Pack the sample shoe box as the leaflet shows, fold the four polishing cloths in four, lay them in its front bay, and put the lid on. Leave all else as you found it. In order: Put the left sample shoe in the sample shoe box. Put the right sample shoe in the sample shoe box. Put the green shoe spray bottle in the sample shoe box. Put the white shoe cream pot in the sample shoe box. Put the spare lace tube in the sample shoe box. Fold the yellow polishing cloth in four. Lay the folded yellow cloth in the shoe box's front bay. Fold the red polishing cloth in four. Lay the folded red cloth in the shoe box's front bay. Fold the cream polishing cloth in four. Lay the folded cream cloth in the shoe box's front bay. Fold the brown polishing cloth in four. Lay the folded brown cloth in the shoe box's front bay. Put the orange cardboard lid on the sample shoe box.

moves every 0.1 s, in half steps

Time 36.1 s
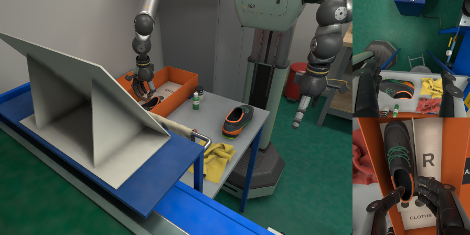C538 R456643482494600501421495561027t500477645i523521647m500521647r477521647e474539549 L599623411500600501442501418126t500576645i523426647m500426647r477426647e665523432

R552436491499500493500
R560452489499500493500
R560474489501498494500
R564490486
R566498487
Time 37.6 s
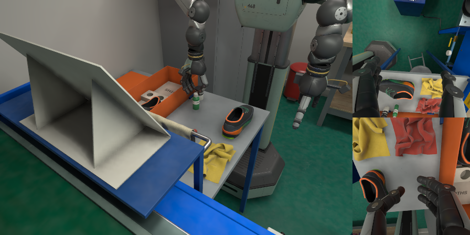C538 R515633468499600501419499559027t500477645i523521647m500521647r477521647e486531529 L599623411500600501442501418126t500576645i523426647m500426647r477426647e665523432

R575500483
R574500484498498499500
R571500485
R565502484
R560514484
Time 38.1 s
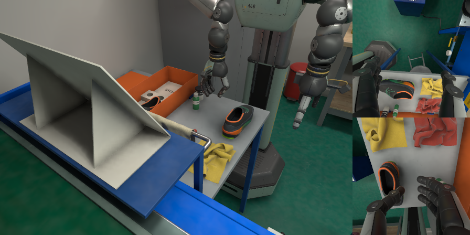C538 R534633462499600500419499558027t500477645i523521647m500521647r477521647e496532519 L599623411500600501442501418126t500576645i523426647m500426647r477426647e665523432

R557528487i500501500r500501500
R549540487
R543546491
R532540494
R522530498500500500500
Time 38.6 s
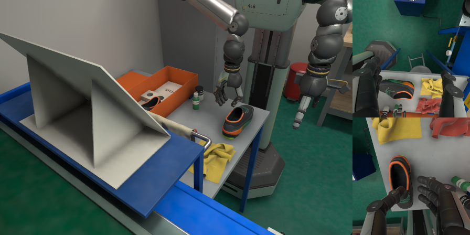C538 R547644459500600500419499558027t500477645i523522647m500521647r477522647e505540511 L599623411500600501442501418126t500576645i523426647m500426647r477426647e665523432

R511514501
hold
R499498502
R499498502
R500502504
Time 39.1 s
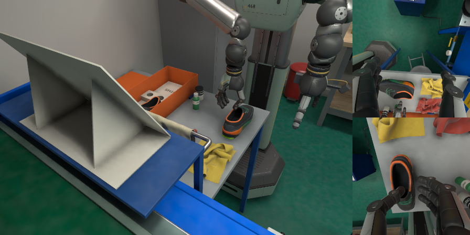C538 R549646458500600500419499558027t500477645i523522647m500521647r477522647e506541510 L599623411500600501442501418126t500576645i523426647m500426647r477426647e665523432

R500520509
R500536513498498499500
R499526511
hold
R500498504
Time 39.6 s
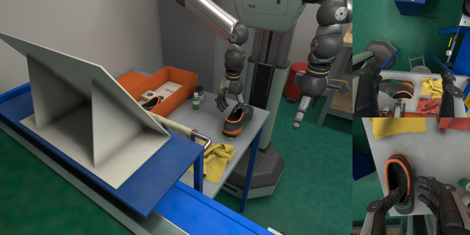C538 R549651460500600500418500557027t500477645i523522647m500521647r477522647e505545510 L599623411500600501442501418126t500576645i523426647m500426647r477426647e665523432

hold
hold
R499502502
R498506504
R498508504
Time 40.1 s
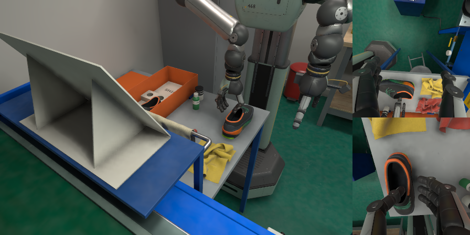C538 R549652460500600500418500558027t500477645i523522647m500521647r477522647e505545510 L599623411500600501442501418126t500576645i523426647m500426647r477426647e665523432

R499508502
R501510503
R500510504
R500510504
R500510504
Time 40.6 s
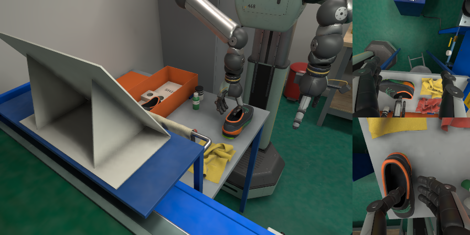C538 R549655460500600500418500558027t500477645i523522647m500521647r477522647e506547509 L599623411500600501442501418126t500576645i523426647m500426647r477426647e665523432

R501510503500502500500
R501508503
R501508503
R499510502
R498510504
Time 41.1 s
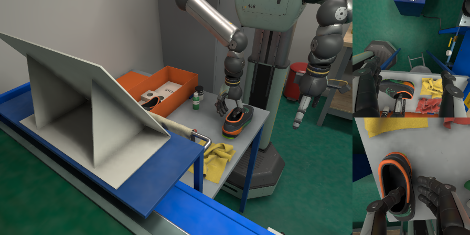C538 R549658460500600500419500558027t500477645i523522647m500521647r477522647e506549509 L599623411500600501442501418126t500576645i523426647m500426647r477426647e665523432

R500510504
R500510504
R499508502
hold
hold
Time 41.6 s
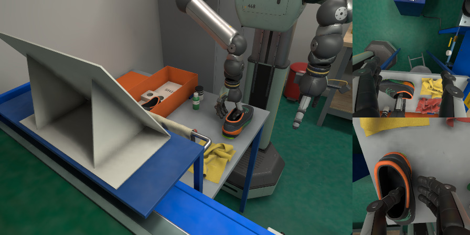C538 R549661460500600500419500558027t500477645i523522647m500521647r477522647e507551509 L599623411500600501442501418126t500576645i523426647m500426647r477426647e665523432

hold
hold
hold
R497498505
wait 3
Ri500499500r500499500
hold
Rt500503500i500497500m500497500r500497500
Rt500505498i500498499m500498499r500499499
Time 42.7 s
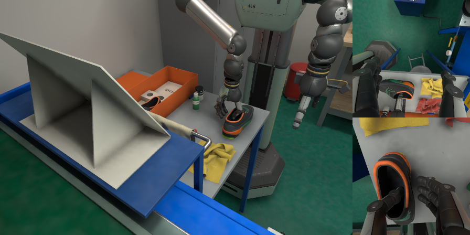C538 R549661460500600500419500558025t500478645i523520647m500520647r477520647e506551509 L599623411500600501442501418126t500576645i523426647m500426647r477426647e665523432

Rt500501500i500499500m500499500r500499500
Rt500501500i500499500m500499500r500499500
Rt500499500i500498500m500498500r500498500
Rt500502500i500499500m500499500r500500501
Rt500510497i500495499m500495499r500496499
Rt500520492i500490497m500491497r500491497
Rt500524488i500488495m500488495r500488495
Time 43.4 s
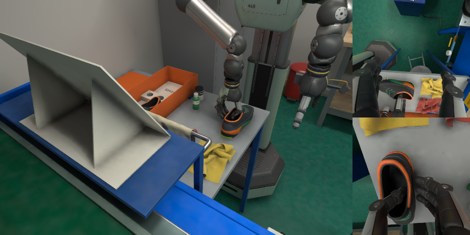C538 R549661460500600500419500558011t500486643i523515646m500515645r477516645e506551509 L599623411500600501442501418126t500576645i523426647m500426647r477426647e665523432

Rt500516492i500492497m500493497r500492497
Rt500514493i500492497m500492497r500493498
Rt500514493
Rt500521488i500487495m500486495r500488496
Rt500522488i500486495r500487495
